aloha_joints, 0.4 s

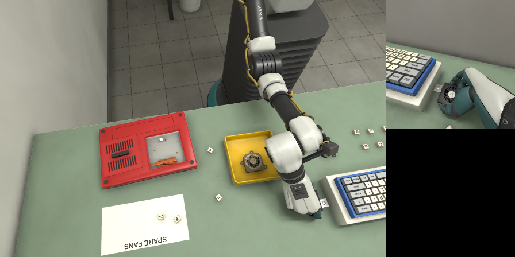R joints 64 1 56 24 -70 13, 757 -146 15, 3 50 -87, 100 -7 0, 35, tips 15 12 124, 15 81 125, 6 44 68, -9 40 60, -21 39 55. Torso joints 209. Base. Camera 829 -488 708, -46 5 -89, 16 99 -2
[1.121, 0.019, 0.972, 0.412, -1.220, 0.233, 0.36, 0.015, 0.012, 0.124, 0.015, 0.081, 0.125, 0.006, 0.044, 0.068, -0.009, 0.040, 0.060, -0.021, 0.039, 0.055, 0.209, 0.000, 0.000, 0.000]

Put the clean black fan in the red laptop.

[1.102, 0.054, 1.129, 0.408, -1.337, 0.375, 0.21, 0.016, 0.023, 0.123, 0.016, 0.071, 0.125, 0.006, 0.044, 0.063, -0.009, 0.041, 0.057, -0.021, 0.040, 0.051, 0.209, 0.000, 0.000, 0.000]
